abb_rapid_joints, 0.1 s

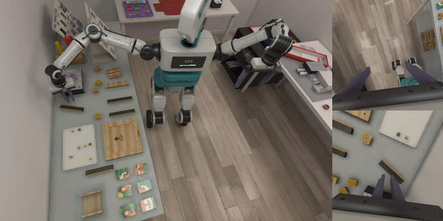R joints 34 112 -64 70 -63 72 -64, 206 -740 95, 0 0 -100, 39 -92 0, 20. L joints -18 140 49 88 139 -106 35, 378 276 425, 0 0 -100, 0 -100 0, 128. Torso joints 308. Base. Camera 925 -304 1121, -50 15 -85, 11 99 10
T_ROB_R: MoveAbsJ [33.8,111.9,-63.6,70.4,-62.7,71.7,-64.0], vmax, fine, tool0;
T_ROB_R: g_MoveTo 20.3;
T_ROB_L: MoveAbsJ [-17.9,140.4,48.6,87.6,138.7,-106.4,34.9], vmax, fine, tool0;
T_ROB_L: g_MoveTo 128.0;
Set_torso [307.9];
Set_base [0.0,0.0,0.0];

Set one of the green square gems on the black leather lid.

T_ROB_R: MoveAbsJ [28.3,105.1,-50.5,68.3,-69.0,75.9,-50.1], vmax, fine, tool0;
Set_base [-0.1,-0.1,0.0];
